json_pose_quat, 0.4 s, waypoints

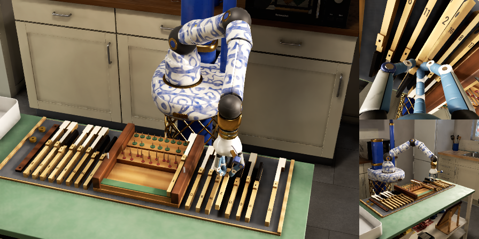R 521 276 70, 0 0 -100, -1 -100 0, 6, tips 0 -16 146, 5 7 143, -5 7 142. Base. Camera 1909 507 1197, -80 -23 -55, -27 96 1
{"arm": {"position": [0.521, 0.276, 0.070], "rotation": [0.002, -1.000, 0.004, -0.002], "gripper": 0.006, "thumb": [0.000, -0.016, 0.146], "index": [0.005, 0.007, 0.143], "middle": [-0.005, 0.007, 0.142]}, "base": [0.000, 0.000, 0.000]}

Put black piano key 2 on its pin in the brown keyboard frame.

{"arm": {"position": [0.520, 0.270, 0.098], "rotation": [0.002, -1.000, 0.004, -0.004], "gripper": 0.013, "thumb": [0.000, 0.008, 0.132], "index": [-0.015, -0.009, 0.125], "middle": [0.015, -0.008, 0.125]}}
